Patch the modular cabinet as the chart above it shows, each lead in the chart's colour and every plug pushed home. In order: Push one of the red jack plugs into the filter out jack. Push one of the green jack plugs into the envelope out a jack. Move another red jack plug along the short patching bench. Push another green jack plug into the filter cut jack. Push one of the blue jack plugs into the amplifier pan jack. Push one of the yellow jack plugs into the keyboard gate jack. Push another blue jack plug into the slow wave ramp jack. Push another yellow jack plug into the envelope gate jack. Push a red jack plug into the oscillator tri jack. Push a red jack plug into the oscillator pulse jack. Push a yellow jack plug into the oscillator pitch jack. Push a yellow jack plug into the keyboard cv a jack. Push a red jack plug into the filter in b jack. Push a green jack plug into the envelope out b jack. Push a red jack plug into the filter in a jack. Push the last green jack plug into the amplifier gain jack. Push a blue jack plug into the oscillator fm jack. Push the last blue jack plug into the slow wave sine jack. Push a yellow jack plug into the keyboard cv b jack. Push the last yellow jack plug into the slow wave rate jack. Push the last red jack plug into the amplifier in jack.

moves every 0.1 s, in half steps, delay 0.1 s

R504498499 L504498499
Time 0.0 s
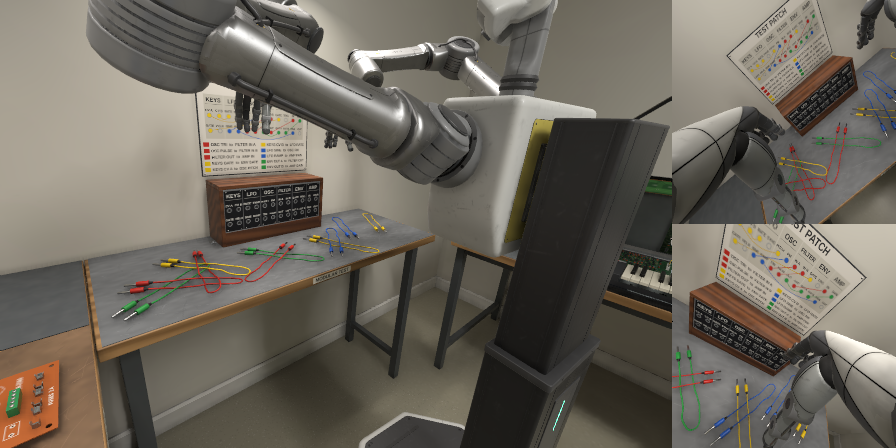C518 R501519509500600500445500584103t509490633i525612635m507613635r489613631e595446518 L453506433500600500555500416103t509510633i525388635m506387635r489387631e459480326

E490502
E469506
E445510
E435512
E447509
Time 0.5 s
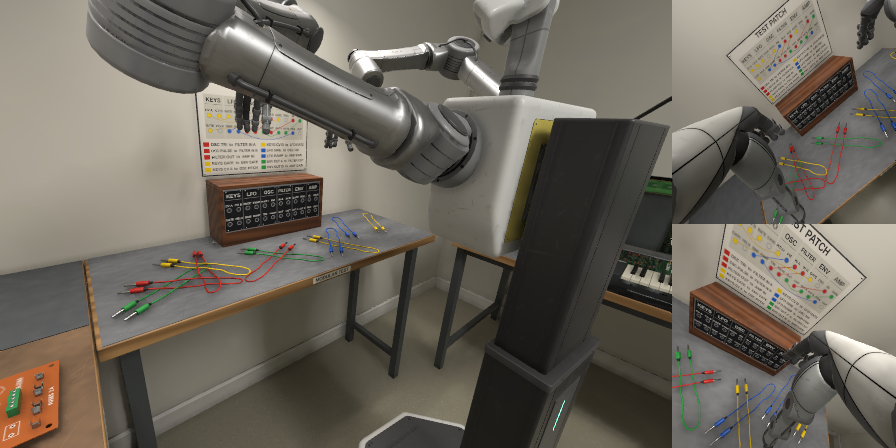C518 R501519509500600500445500584103t509490633i525612635m507613635r489613631e595446518 L454506433500600500555500416103t509510633i525388635m506387635r489387631e459480326

hold
hold
hold
hold
hold
hold
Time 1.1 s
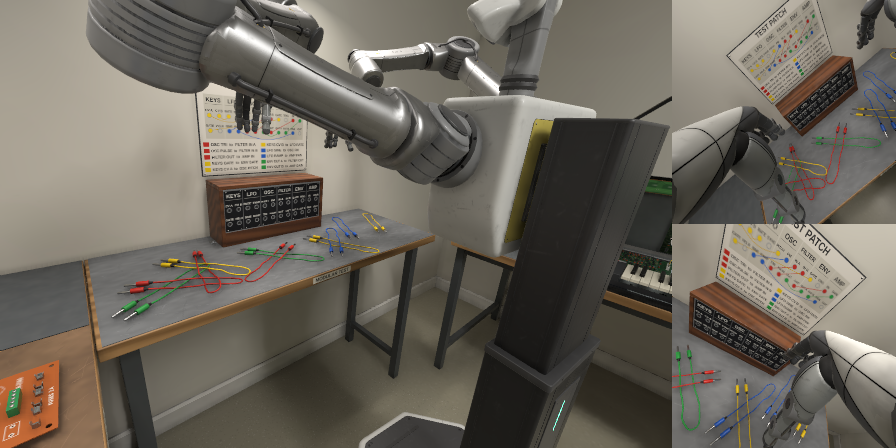C518 R501519509500600500445500584103t509490633i525612635m507613635r489613631e595446518 L454506433500600500555500416103t509510633i525388635m506387635r489387631e459480326

hold
R503506499e497510501 L503504499e499506502
R503520499e497524501 L503518499e499520502
R503534499e497540501 L503534499e499534502
R503538499e497544501 L503540499e499540502
R503532499e497538501 L503532499e499536502
R503516499e497522501 L506514499e499518502
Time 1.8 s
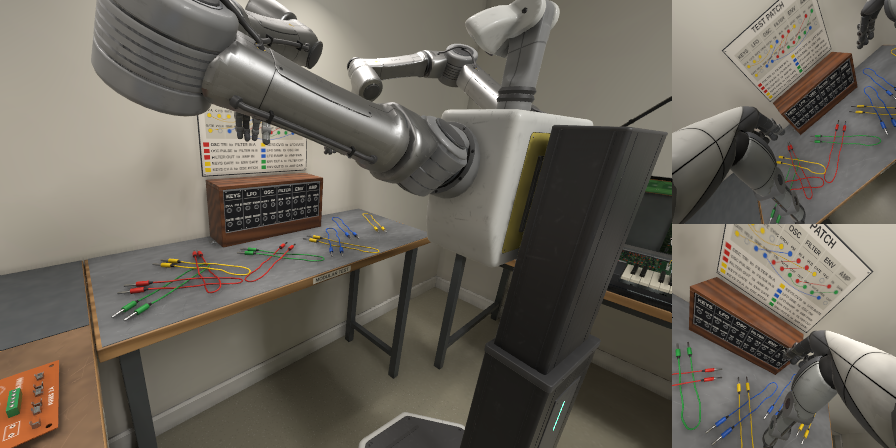C518 R501525509500600500445500584103t509490633i525612635m507613635r489613631e594452518 L453512433500600500555500416103t509510633i525388635m506387635r489387631e459486326

R506504499 L506502499
hold
hold
hold
hold
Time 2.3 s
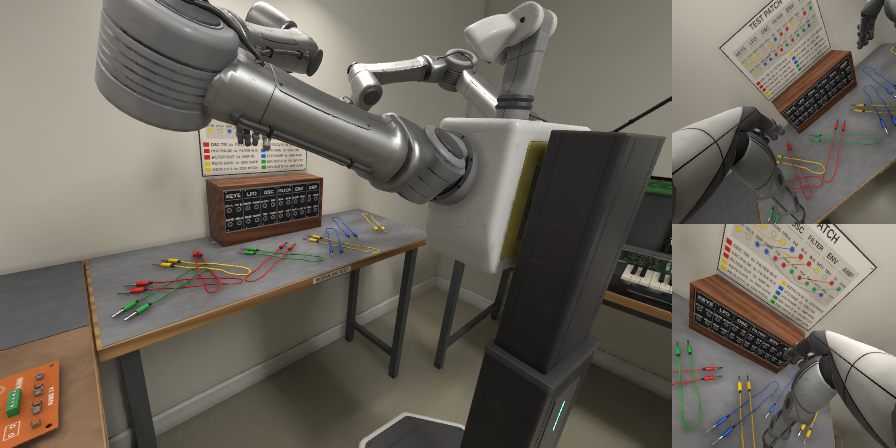C518 R501528509500600500445500584103t509490633i525612635m507613635r489613631e595455518 L454514433500600500555500416103t509510633i525388635m506387635r489387631e459489326

Ri499500500m500496500
Ri497500500m499475496r499483501
Ri494500500m499446477r499454491
Ri493500499m500443458r500434460
Rm501464454r501449443
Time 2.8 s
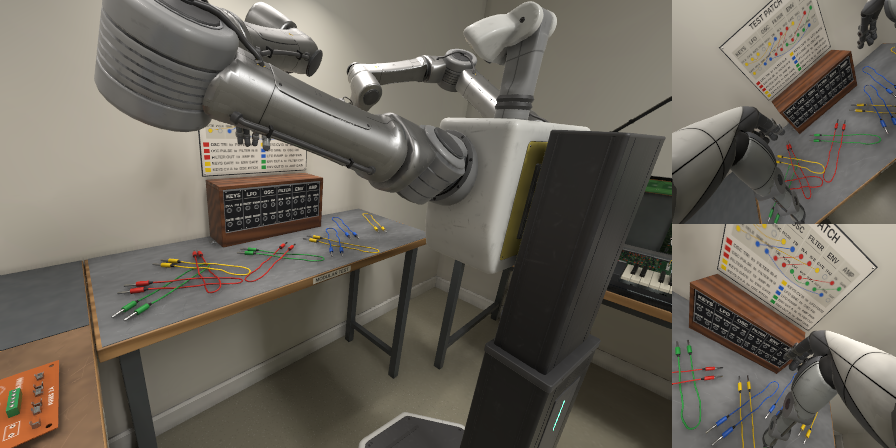C518 R501528509500600500445500584092t509490633i522612635m506585630r488593632e595455518 L454515433500600500555500416103t509510633i525388635m506387635r489387631e459489326

R503498499m501486471r502477451
Rm501496488r501497476
Rm500498493
hold
hold
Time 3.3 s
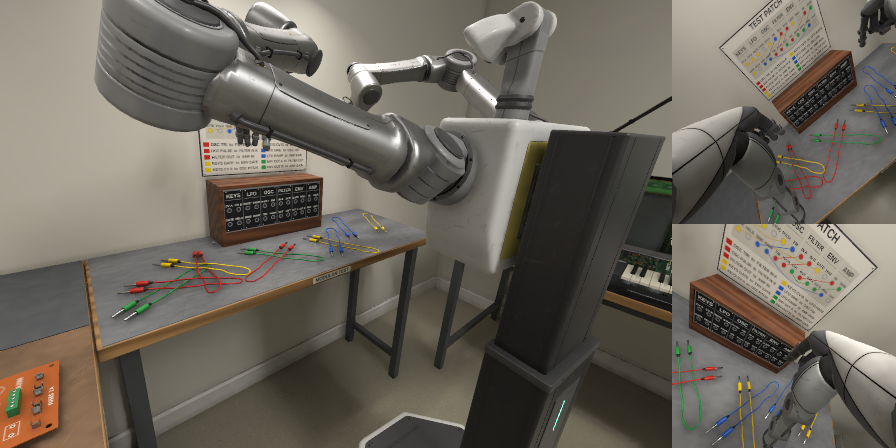C518 R501528509500600500445500584073t509490633i517612634m507547584r489543572e595455518 L453515433500600500555500416103t509510633i525388635m506387635r489387631e459489326

hold
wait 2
R507496504
R515492517502502501500
R530486534501506503500
R545480552502508504500e550492514
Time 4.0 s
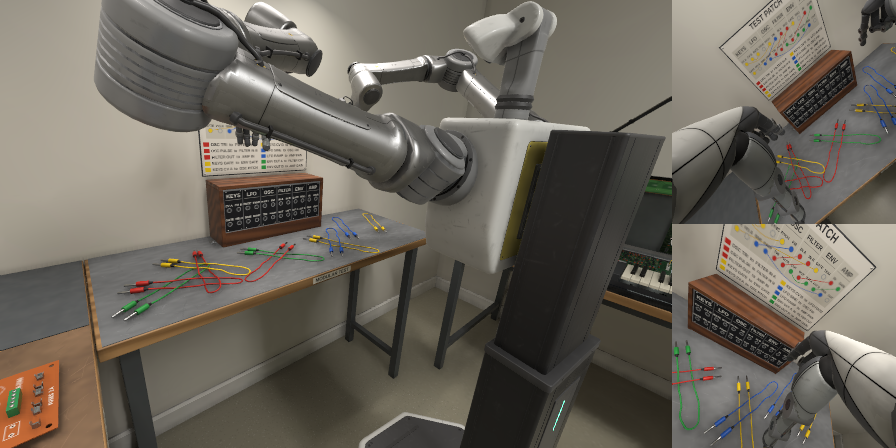C518 R502527510500600500446500584073t509490633i517612634m507547580r489543572e596455519 L453515433500600500555500416103t509510633i525388635m506387635r489387631e459489326

R561476570502510504500e568490517
R576472580504512505500e583490520
R593470588504514505500e599494521
R608472594503516507500e614496516
R622476594501516506500e626502512
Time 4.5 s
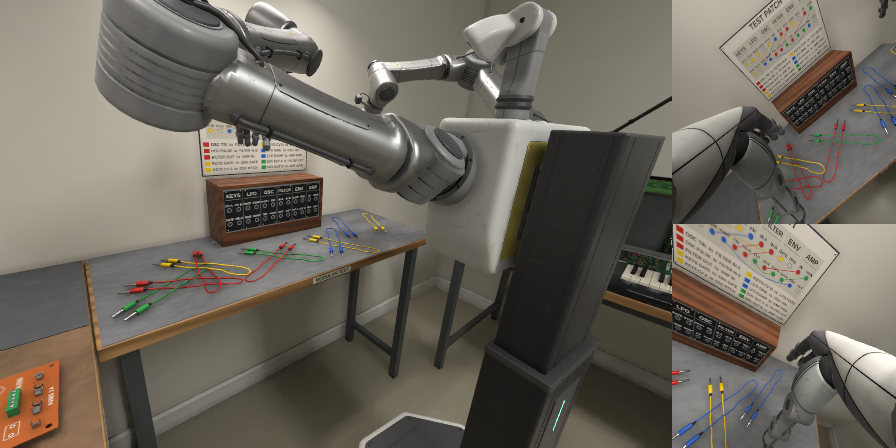C518 R518521528496600503454496589073t509490633i517612634m507547580r489543572e616452523 L454515433500600500555500416103t509510633i525388635m506387635r489387631e459489326

R633480589500518507500e635510506
R643488581498520506500e639518497
R650498571498520506500e642526489
R650506557497518508500e641534479
R647512543494518508500e637542471
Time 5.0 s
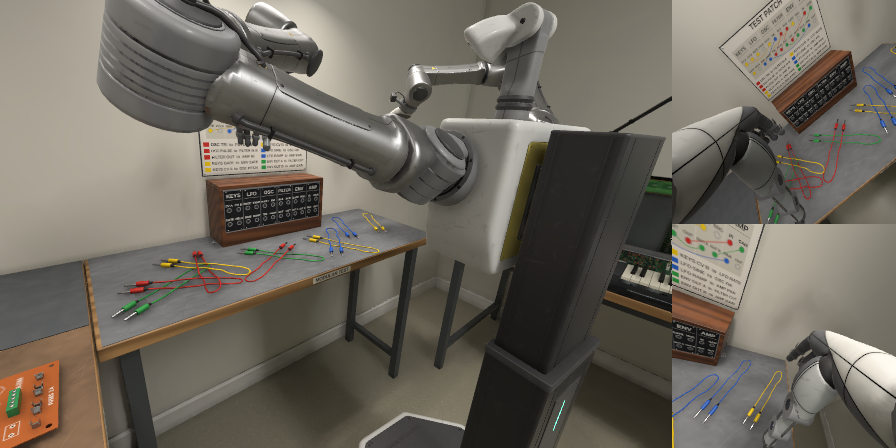C518 R553518550490599504469493595073t509490633i517612634m507547580r489543572e653456523 L454515433500600500555500416103t509510633i525388635m506387635r489387631e459489326

R639520530494516508500e627548465
R629526519494516508500e616550460
R614530506493514507500e603552458
R598530498493512507500e585550459
R581528494494510508500
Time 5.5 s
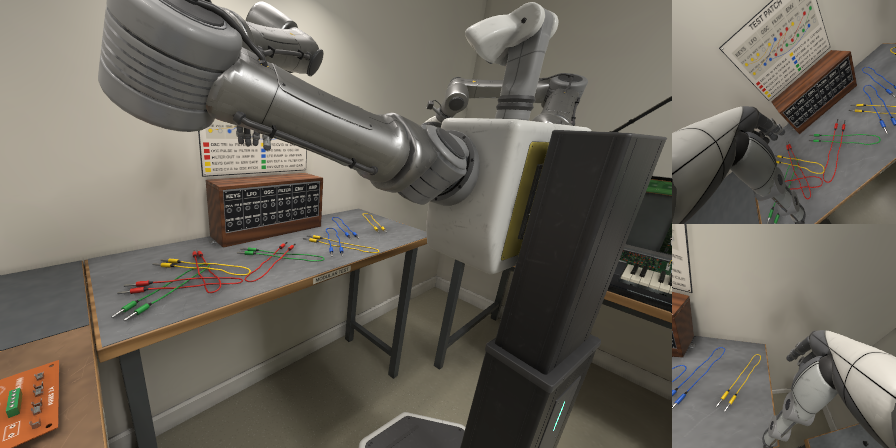C518 R587523557481598501484496599073t509490633i517612634m507547580r489543572e686468513 L454514433500600500555500416103t509510633i525388635m506387635r489387631e459489326

R566526491496508507500
R551522488494506506500
R536514490495504504500
R522508493
R508504496500502500500
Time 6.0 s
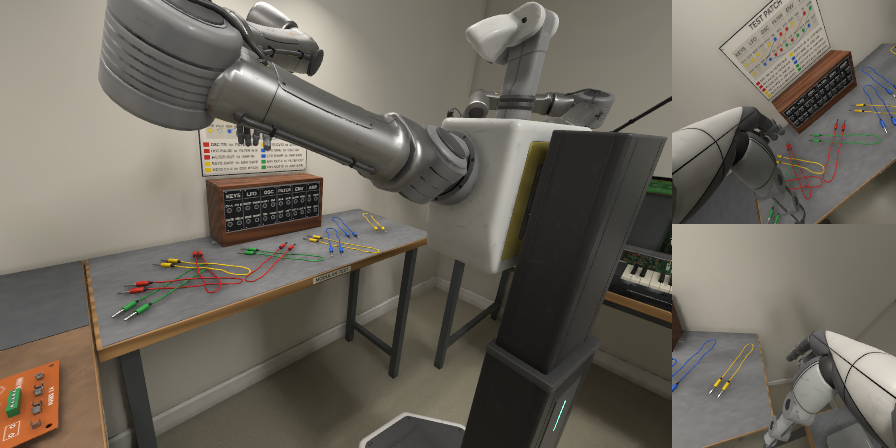C518 R603530555474597498490500600073t509490633i517612634m507547580r489543572e701479503 L454514433500600500555500416103t509510633i525388635m506387635r489387631e459489326

R502500497
hold
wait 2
R501498498
hold
R502496497
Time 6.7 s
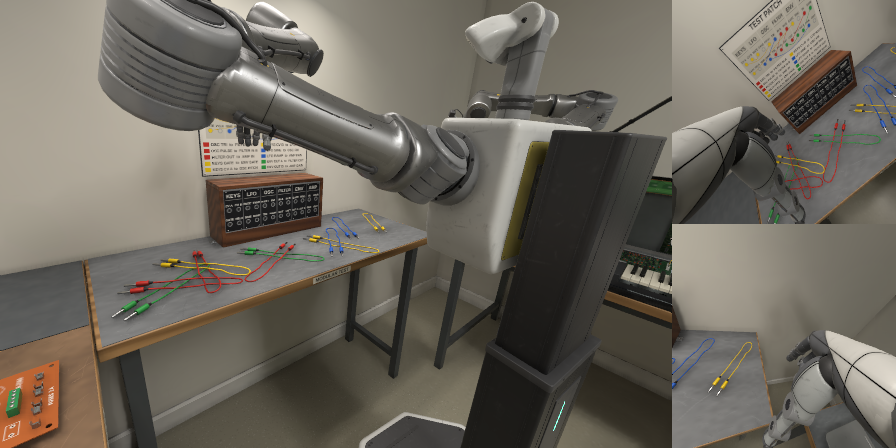C518 R604530555474597498491500600073t509490633i517612634m507547580r489543572e702480503 L454514433500600500555500416103t509510633i525388635m506387635r489387631e459489326

hold
hold
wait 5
Li499500500m500503500
Li497500500m499521497r499514501
Li494500500m499551481r499542493
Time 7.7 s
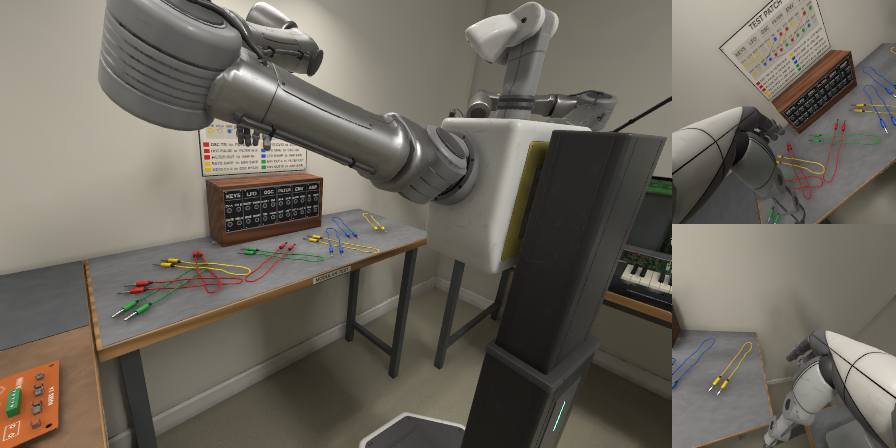C518 R604530555475597498491500600073t509490633i517612634m507547580r489543572e702480502 L454514433500600500555500416103t509510633i525388635m506388635r489387631e459489326

Li493500500m500559454r500565465
Lm501542451r501554446
Li497500500m501516465r502527452
hold
Lm500500496r501501492
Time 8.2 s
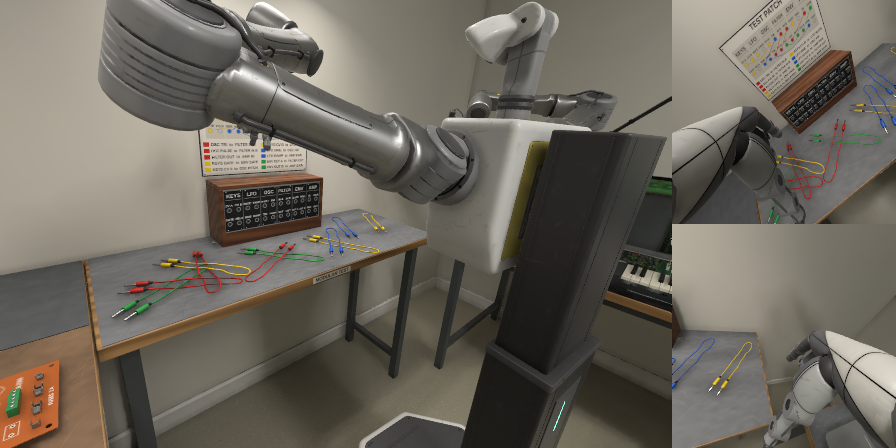C518 R604530555475597498491500600073t509490633i517612634m507547580r489543572e702480502 L454514433500600500555500416073t509510633i517389635m506453585r489457582e459489326

Lr500499495
hold
hold
hold
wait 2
L500498500503500499500
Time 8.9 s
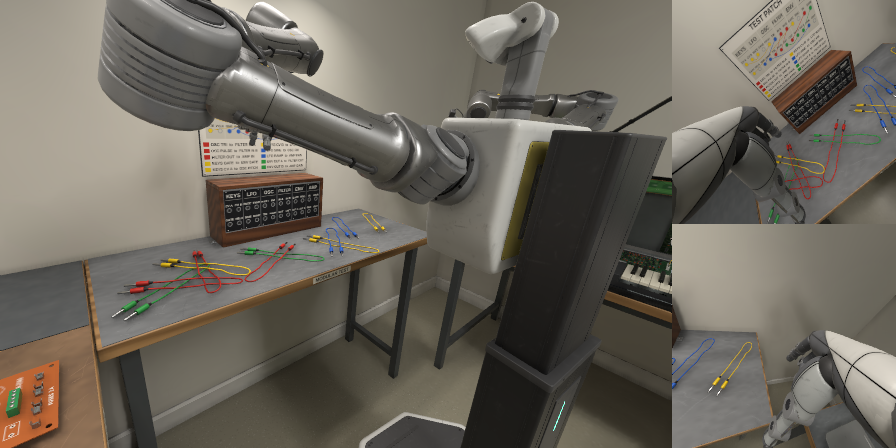C518 R604530555475597498491500600073t509490633i517612634m507547580r489543572e702480502 L454514433500600500555500416073t509510633i516388634m506453581r489456572e459489326

L498498503507502500500
L494496508509504501500
L494494513512504501500
L492494516516506498500
L491494518520506499500e501518491
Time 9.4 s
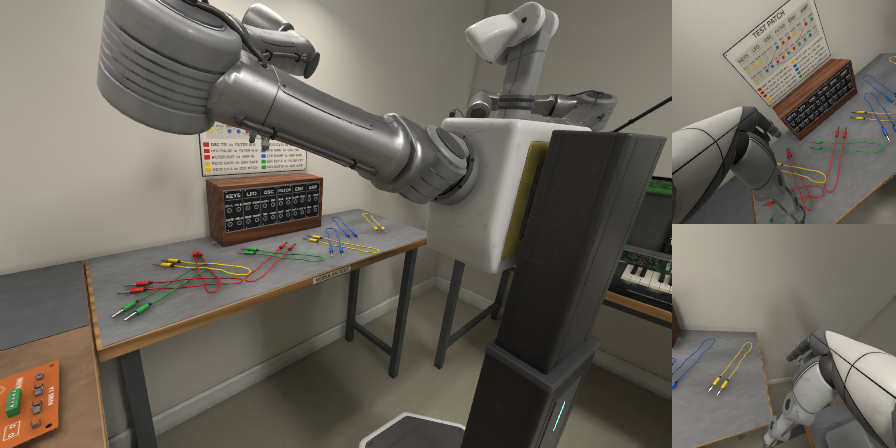C518 R604530555475597498491500600073t509490633i517612634m507547580r489543572e702480502 L453514436500600507552506415073t509510633i516388634m506453581r489456572e460490325

L487490520522508500500e499522490
L486488522526508501500e499526490
L483486525528510502500e499530487
L485484526532512502500
L484480528535512504500
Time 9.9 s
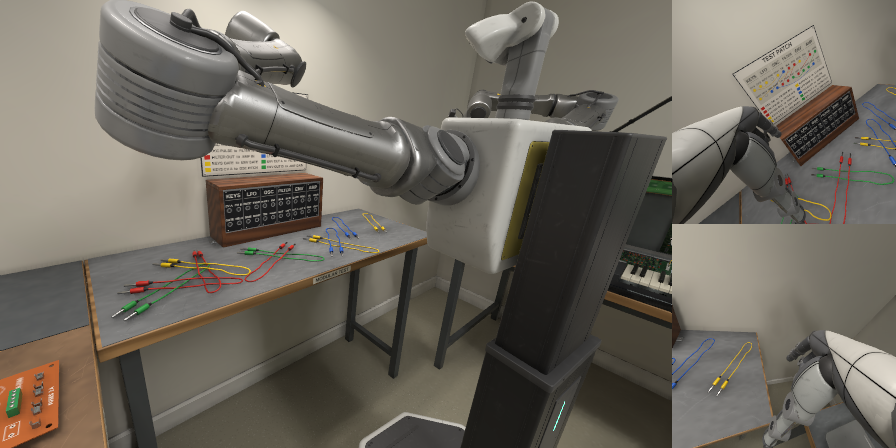C518 R604530555475597498491500600073t509490633i517612634m507547580r489543572e702480502 L449511443502596528545524414073t509510633i516388634m506453581r489456572e460496322

R501498498 L482478527538512504500e501538488
L485474526540514505500e498546489
L483472525543516507500e497548493
L484472523547518509500e498550492
L486470522547518517500e496552495
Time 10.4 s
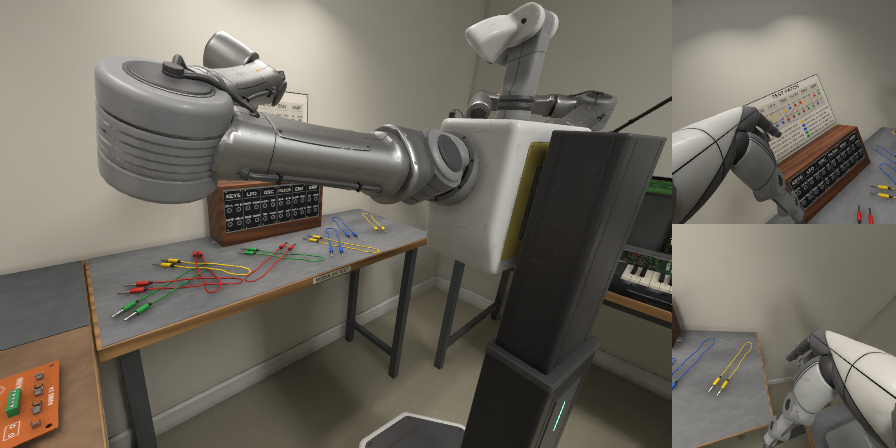C518 R604530555474597498491500600073t509490633i517612634m507547580r489543572e702480502 L444504452503581559533555423073t509510633i516388634m506453581r489456572e460505320

L484466523544518534500e491544506
L482464527535516559500e484530516
L482468527520510581500e482512524
L484472528508502592500e482492524
L487472527502500598500e482482527
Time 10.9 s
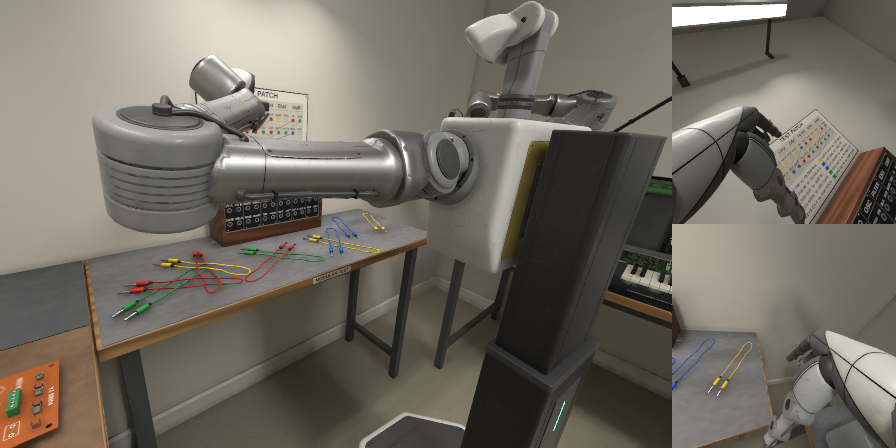C518 R604530555475597498491500600073t509490633i517612634m507547580r489543572e702480503 L438495460481557580488579440073t509510633i516388634m506453581r489456572e457514322

L494472527497500602500e482480527
L501474527495500608500e484476528
L506480528493502611500e486472524
L511486527492504613500e488470525
L518492527490506616500
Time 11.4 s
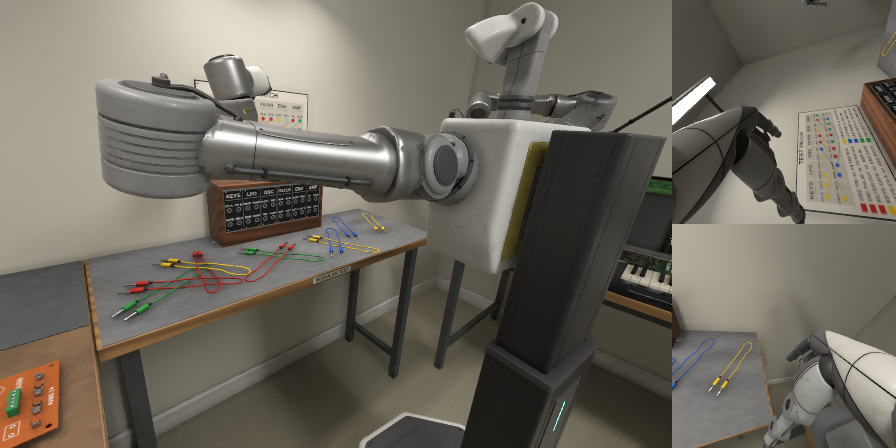C518 R604530555475597498491500600073t509490633i517612634m507547580r489543572e702480502 L436488468442519579429535439073t509510633i516388634m506453581r489456572e453508329

L521504526486508618500
L525508527483514623500
L532512524481522629500e495460526
L535514519476532626500e492468526
L531516511473538612500
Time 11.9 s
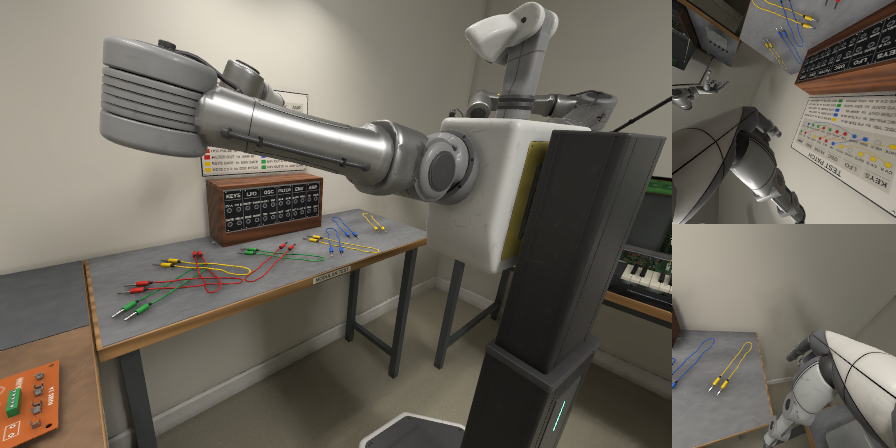C518 R604530555475597498491500600073t509490633i517612634m507547580r489543572e702480502 L444488476462469587435442451073t509510633i516388634m506453581r489456572e451499334

L530520506475536594500
L535524502481534579500
L539528502485530569500
L540530501487528563500e494488516
L538532497488528562500e497484515
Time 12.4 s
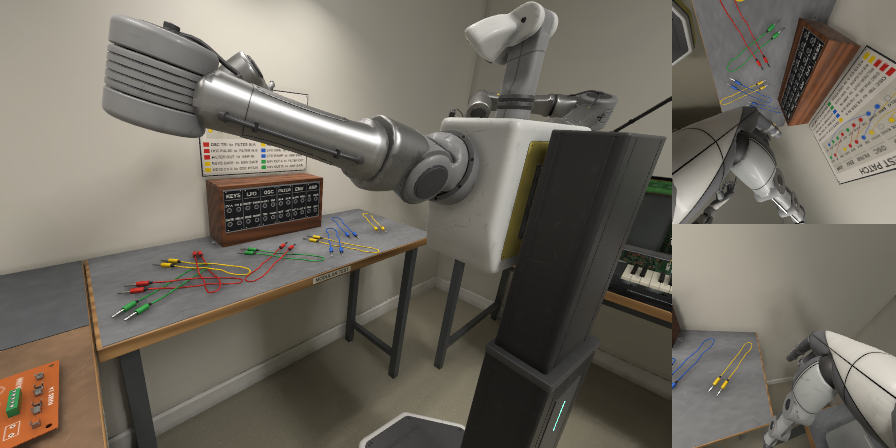C518 R604530555475597498491500600073t509490633i517612634m507547580r489543572e702480502 L454494479514475596488404476073t509510633i516388634m506453581r489456572e450493339

L533532493486528560500e498482513
L527532492487528559500e497488512
L522532488487528559500e497490512
L516534487487528556500e497490512
L511534483487526556500e499488509
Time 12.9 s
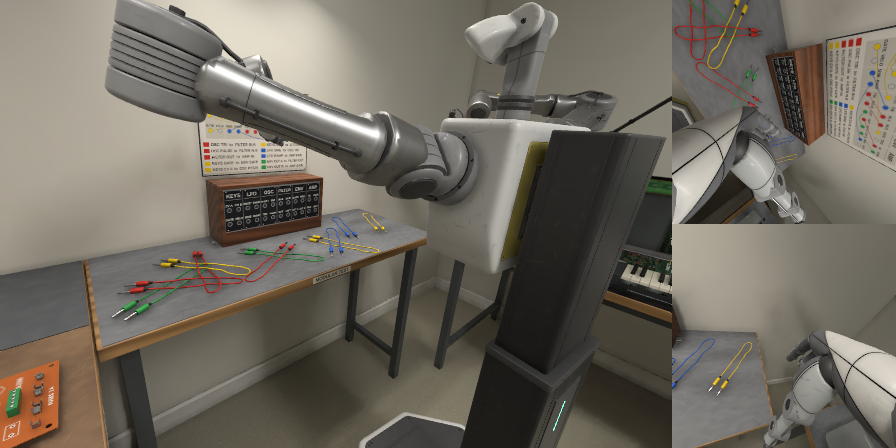C518 R604530555475597498491500600073t509490633i517612634m507547580r489543572e702480502 L463505477545501589536408483073t509510633i516388634m506453581r489456572e450489342

L508534481486526553500e500488507
L503532481484526552500e500488507
L499528480486526550500e500488507
L494526477484524549500e501490506
L491526474483522547500e501490506
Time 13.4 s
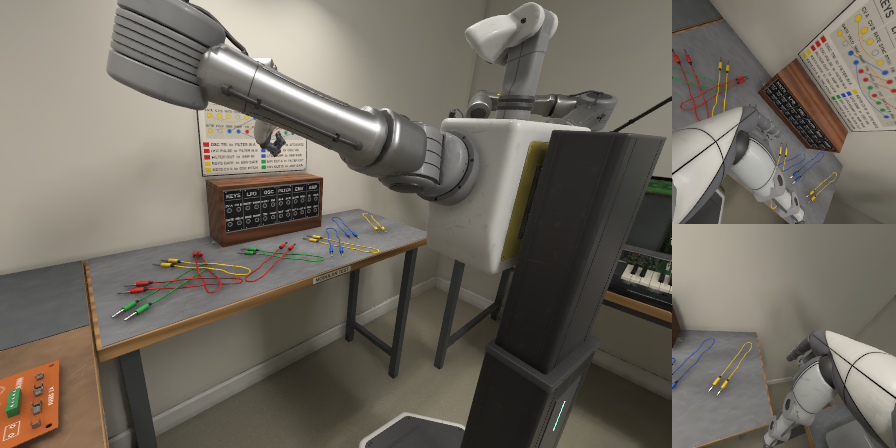C518 R604530555475597498491500600073t509490633i517612634m507547580r489543572e702480502 L464515472556536574571432480073t509510633i516388634m506453581r489456572e450485343

L488526475484522545500e502490504
L485524476485522540500e502490504
L483520474483520539500e502492501
L482518473484518538500e503492502
L482516473486518536500
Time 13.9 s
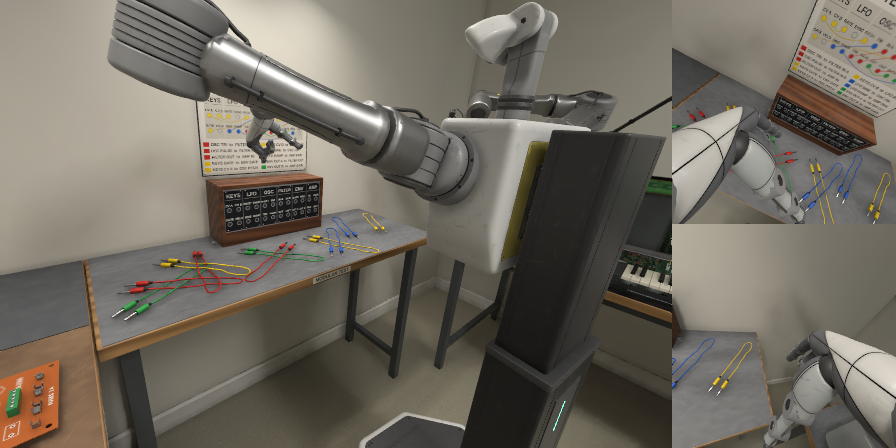C518 R604530555475597498491500600073t509490633i517612634m507547580r489543572e702480502 L459523465549566557587460472073t509510633i516388634m506453581r489456572e452483342

L481514475485516533500
L480512477483514532500
L481510478484514530500
L483508479487514527500e503494499
L483508479486512524500e503490499
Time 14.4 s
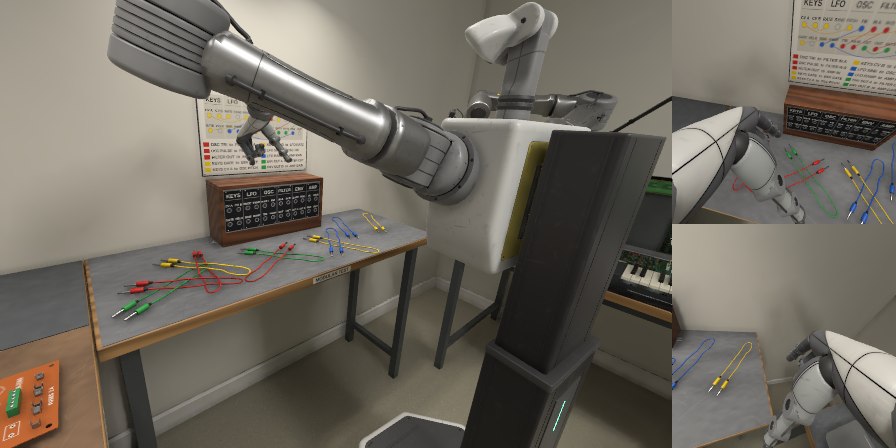C518 R604530555475597498491500600073t509490633i517612634m507547580r489543572e702480502 L453527459534585541591481463073t509510633i516388634m506453581r489456572e452482341

L484504480488510521500e503492499
L484506480489510519500
L485504483489508519500
L486502486489508517500
L489500488491506513500
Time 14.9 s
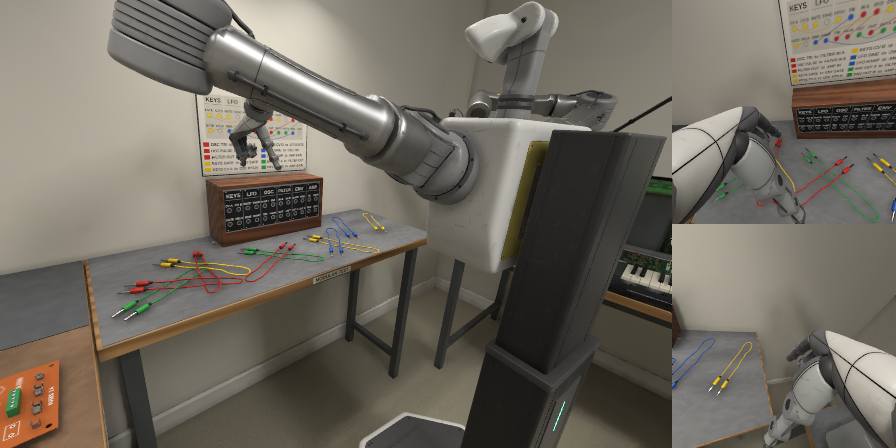C518 R604530555475597498491500600073t509490633i517612634m507547580r489543572e702480502 L448529454520593529589494456073t509510633i516388634m506453581r489456572e453481340

L491502489492506512500
L493502488493504510500
L495500489496504507500
L497498493497502505500
L498498496
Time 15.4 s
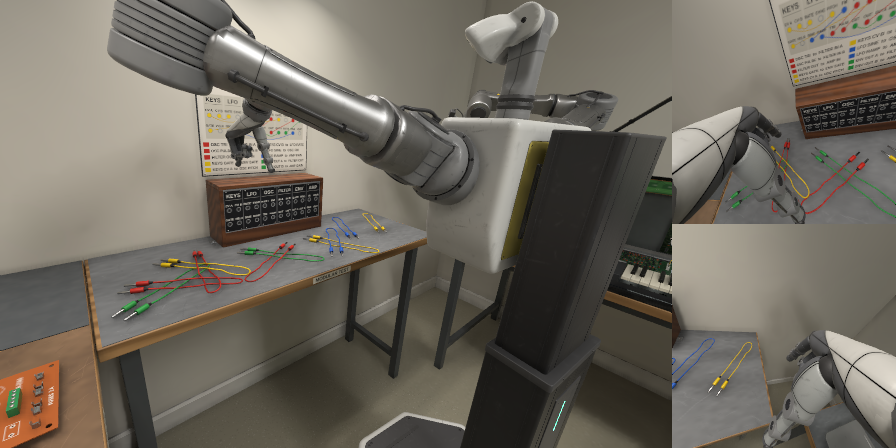C518 R604530555475597498491500600073t509490633i517612634m507547580r489543572e702480502 L445530451514596523588499452073t509510633i516388634m506453581r489456572e453481340

hold
hold
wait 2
L502498497
L503498495
hold
